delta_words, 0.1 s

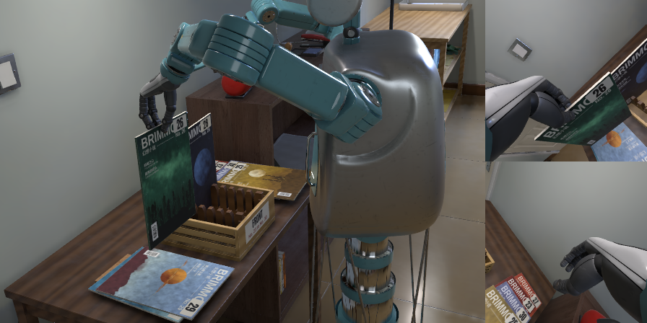R -90 451 1703, -17 99 3, -97 -17 17, 30, tips 15 24 125, 21 69 126, 4 69 126. L -213 440 1191, -3 100 -5, 89 0 -46, 0, tips 14 -40 123, 21 -54 124, 4 -54 125. Base. Camera 842, -3 41 91, 100 6 0

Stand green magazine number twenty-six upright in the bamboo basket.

R right 0 open 1t500500500i500500500m500500500 L right 15 up 1 away 31 cw 1t500486495i500507497m501505498 B500500500
